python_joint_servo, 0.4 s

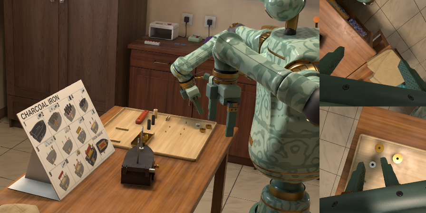R joints 93 78 -115 106 123 -107 51, 300 -453 864, -44 -8 -89, -20 98 1, 32. L joints -18 96 50 131 -117 131 -163, 314 362 1117, 0 -1 -100, -30 96 -1, 110. Torso joints 326. Base. Camera 500 1714 1635, -1 -94 -33, -100 -1 6
right.servo_j([1.628, 1.353, -2.001, 1.847, 2.153, -1.864, 0.886])
right.gripper.move(0.032)
left.servo_j([-0.318, 1.674, 0.864, 2.288, -2.036, 2.278, -2.840])
left.gripper.move(0.110)
torso.move(0.326)
base.move(0.000, 0.000, 0.000)

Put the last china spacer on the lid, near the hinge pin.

right.servo_j([1.555, 1.326, -2.007, 1.799, 2.073, -1.776, 0.805])
left.servo_j([-0.318, 1.675, 0.864, 2.288, -2.036, 2.278, -2.839])
base.move(0.000, 0.000, -0.001)
